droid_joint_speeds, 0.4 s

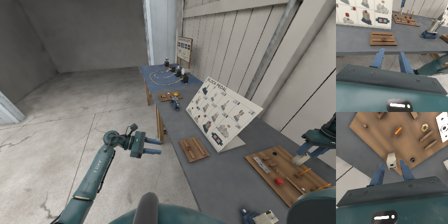R joints -22 102 -15 67 -62 63 171, 315 -681 90, -1 0 -100, 36 93 0, 44. L joints 21 8 -17 89 -99 84 -72, 439 -15 95, -8 -94 -34, -99 10 -2, 40. Torso joints 446. Base. Camera 115 -12 548, 79 -11 -60, -14 -99 0

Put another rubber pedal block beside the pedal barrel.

[-0.53, -0.09, 0.47, -0.09, -0.04, -0.08, -0.02, 0.60, 0.00, 0.00, 0.00, 0.00, 0.00, 0.00, 0.00, 0.63, 0.000, 0.000, 0.000, 0.000]
